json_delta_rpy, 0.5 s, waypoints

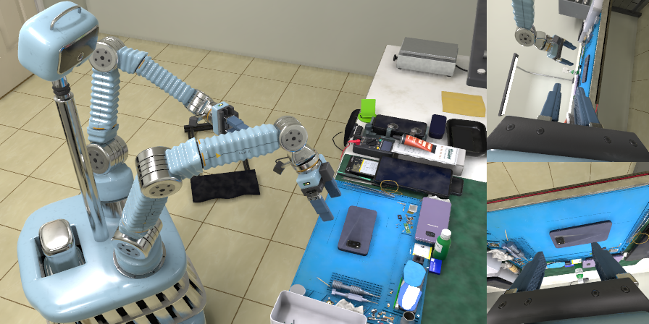R 507 -493 107, 36 -34 -87, 68 73 0, 80. L 425 -142 121, 28 -96 1, -1 -1 -100, 26. Camera -69 -1319 1040, 30 72 -63, 91 -40 -3

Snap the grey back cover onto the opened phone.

{"done": true}
